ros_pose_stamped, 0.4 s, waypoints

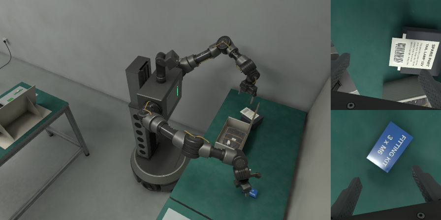R 714 -366 808, 20 17 -97, 65 -76 0, 80. L 588 261 932, 0 0 -100, 81 -59 0, 110. Base. Camera 598 -1112 2097, -30 63 -71, 92 40 -3
right_pose: {position: {x: 0.7141, y: -0.3663, z: 0.8076}, orientation: {x: -0.929, y: -0.346, z: -0.123, w: 0.047}}
right_gripper: {position: 0.0804}
left_pose: {position: {x: 0.5885, y: 0.2609, z: 0.9317}, orientation: {x: 0.890, y: 0.455, z: -0.001, w: 0.001}}
left_gripper: {position: 0.1100}
base: {forward: 0.0000, left: 0.0000, turn_left: 0.000}

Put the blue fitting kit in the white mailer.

right_pose: {position: {x: 0.7342, y: -0.3536, z: 0.8143}, orientation: {x: -0.986, y: -0.103, z: -0.131, w: 0.014}}
left_pose: {position: {x: 0.5884, y: 0.2609, z: 0.9318}, orientation: {x: 0.890, y: 0.455, z: -0.001, w: 0.001}}
